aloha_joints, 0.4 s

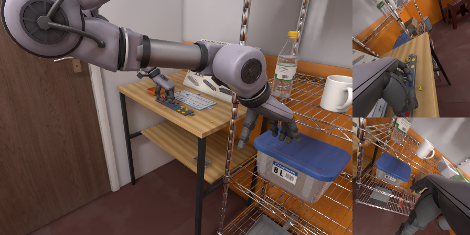R joints -58 0 137 0 -42 0, 167 -271 969, 0 0 -100, 100 0 0, 96, tips 15 -12 123, 26 105 124, 5 106 125, -16 106 122, -40 102 103. L joints -45 34 106 67 -34 -65, 162 351 827, 1 1 -100, -68 73 0, 6, tips 16 -31 108, 22 -62 109, 5 -44 74, -11 -40 66, -27 -38 60. Torso joints 638. Base. Camera -213 -615 1273, 36 81 -45, 91 -41 -1
[-0.779, 0.599, 1.852, 1.166, -0.593, -1.127, 0.07, 0.016, -0.031, 0.108, 0.022, -0.062, 0.109, 0.005, -0.044, 0.074, -0.011, -0.040, 0.066, -0.027, -0.038, 0.060, -1.010, -0.002, 2.393, -0.002, -0.738, -0.001, 1.00, 0.015, -0.012, 0.123, 0.026, 0.105, 0.124, 0.005, 0.106, 0.125, -0.016, 0.106, 0.122, -0.040, 0.102, 0.103, 0.638, 0.000, 0.000, 0.000]

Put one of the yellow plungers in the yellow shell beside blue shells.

[-0.763, 0.589, 1.833, 1.188, -0.621, -1.170, 0.07, 0.016, -0.031, 0.108, 0.023, -0.061, 0.109, 0.005, -0.044, 0.074, -0.011, -0.040, 0.066, -0.027, -0.038, 0.060, -1.010, -0.001, 2.393, -0.001, -0.737, 0.000, 1.00, 0.015, -0.012, 0.123, 0.026, 0.105, 0.124, 0.005, 0.106, 0.125, -0.016, 0.106, 0.122, -0.040, 0.102, 0.103, 0.638, 0.000, 0.000, 0.000]
